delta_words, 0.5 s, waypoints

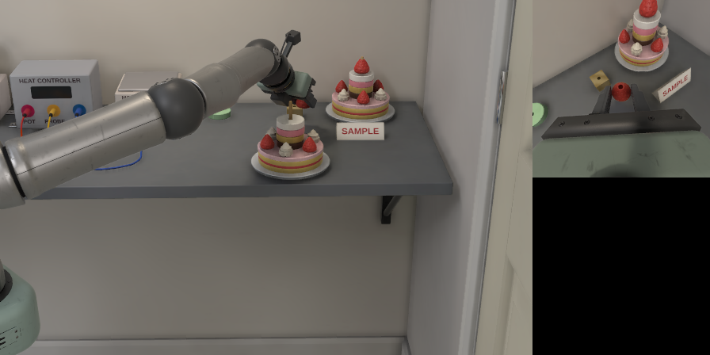R 74 659 1771, 40 64 65, 85 -1 -52, 35. Camera 733, 0 43 90, 100 1 0

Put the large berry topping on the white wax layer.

R left 31 up 67 near 96 cw 11 close 1
